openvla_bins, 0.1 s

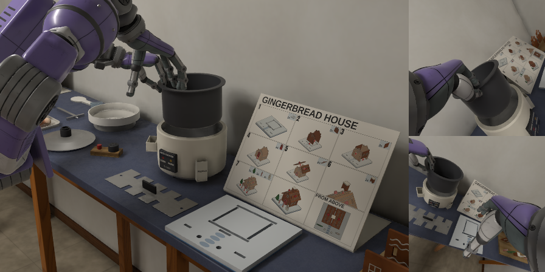R -111 -109 1089, -1 93 37, 81 -21 55, 96, tips 15 -12 123, 21 106 124, 4 106 125, -13 107 122. L -126 -144 1441, 50 78 39, -86 50 10, 0, tips 16 -40 123, 22 -53 126, 5 -52 124, -12 -58 121. Base. Camera 678, 1 -93 -37

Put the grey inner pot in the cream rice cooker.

128 128 128 128 128 128 255 128 128 128 128 128 128 128 128 128 128 128 128 128 139 133 128 128 128 0 128 128 128 128 128 128 128 128 128 128 128 128 128 128 128
